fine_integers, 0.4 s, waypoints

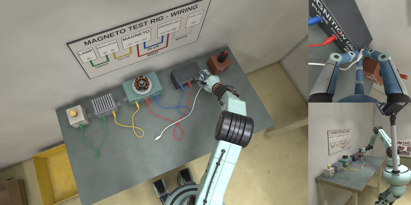R 561 -342 920, 80 0 -60, 30 -87 40, 11, tips 0 -11 145, 13 8 147, -12 6 147. Base. Camera 179 115 2003, 29 -13 -95, -38 -93 1
56125,-34184,91970,25369,6762,12591,1073,0,-1098,14549,1294,842,14658,-1210,637,14686,0,0,0

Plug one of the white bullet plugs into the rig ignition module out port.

55438,-33982,92321,25352,6756,12670,0,0,-229,14141,-207,-93,13829,477,-246,13733,-7,3,1
